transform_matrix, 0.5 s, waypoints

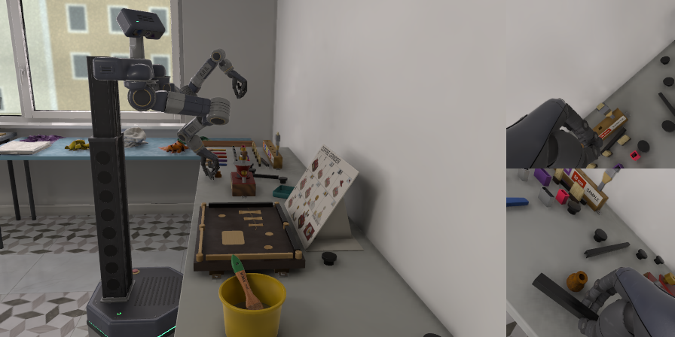R 333 100 34, 0 1 -100, 97 25 0, 10, tips 16 34 124, 23 59 125, 6 58 126, -10 40 60, -21 40 54. L 490 345 390, 0 0 -100, -99 10 0, 0, tips 14 -41 124, 23 -48 125, 6 -50 125, -10 -41 61, -22 -40 56. Base. Camera 363 -1726 555, 10 96 -26, 100 -9 2
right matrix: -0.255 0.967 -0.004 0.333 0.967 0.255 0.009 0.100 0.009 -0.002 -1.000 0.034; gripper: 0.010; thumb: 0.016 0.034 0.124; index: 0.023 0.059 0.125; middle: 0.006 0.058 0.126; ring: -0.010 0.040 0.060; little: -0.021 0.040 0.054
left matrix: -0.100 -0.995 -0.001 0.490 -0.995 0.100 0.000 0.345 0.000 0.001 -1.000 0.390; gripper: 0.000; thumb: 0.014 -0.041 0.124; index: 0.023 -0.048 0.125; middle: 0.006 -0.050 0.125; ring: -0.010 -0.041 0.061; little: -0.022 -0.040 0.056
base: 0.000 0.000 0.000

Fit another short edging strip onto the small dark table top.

right matrix: -0.255 0.967 -0.004 0.334 0.967 0.255 0.008 0.099 0.009 -0.002 -1.000 0.174; gripper: 0.000; thumb: 0.017 0.055 0.117; index: 0.022 0.050 0.122; middle: 0.005 0.048 0.121; ring: -0.011 0.042 0.056; little: -0.021 0.041 0.052
left matrix: -0.101 -0.995 -0.001 0.490 -0.995 0.101 0.000 0.345 0.000 0.001 -1.000 0.391; thumb: 0.015 -0.045 0.123; index: 0.024 -0.050 0.125; middle: 0.006 -0.048 0.124; little: -0.021 -0.040 0.055
